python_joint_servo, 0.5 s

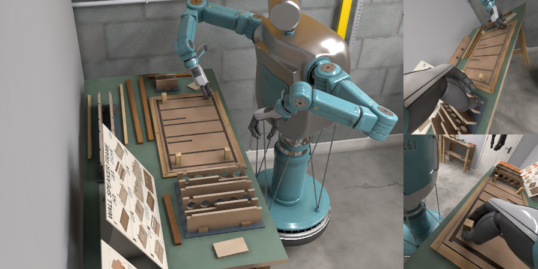R joints 111 62 -107 121 119 -58 -21, 367 -176 40, -37 -1 -93, 24 96 -11, 15, tips 15 31 124, 21 62 125, 5 61 125. L joints 91 87 -57 120 111 -74 -15, 422 326 173, 0 0 -100, -64 76 0, 21, tips 15 -29 124, 21 -65 125, 4 -65 126. Torso joints 218. Base. Camera 1234 1406 1197, -37 -70 -61, -89 46 1
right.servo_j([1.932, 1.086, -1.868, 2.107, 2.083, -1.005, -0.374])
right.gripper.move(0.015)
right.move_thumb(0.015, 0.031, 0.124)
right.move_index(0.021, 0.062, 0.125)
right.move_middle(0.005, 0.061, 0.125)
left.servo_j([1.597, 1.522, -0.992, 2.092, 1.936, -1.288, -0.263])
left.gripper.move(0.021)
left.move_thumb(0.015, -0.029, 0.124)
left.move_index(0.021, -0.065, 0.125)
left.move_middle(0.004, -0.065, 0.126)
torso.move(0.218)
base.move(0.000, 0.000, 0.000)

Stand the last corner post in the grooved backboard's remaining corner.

right.servo_j([1.801, 1.132, -1.822, 1.975, 2.323, -1.025, -0.649])
right.gripper.move(0.001)
right.move_thumb(0.016, 0.042, 0.121)
right.move_index(0.020, 0.055, 0.123)
right.move_middle(0.005, 0.058, 0.123)
left.servo_j([1.595, 1.521, -0.994, 2.092, 1.933, -1.286, -0.263])
left.move_thumb(0.016, -0.029, 0.124)
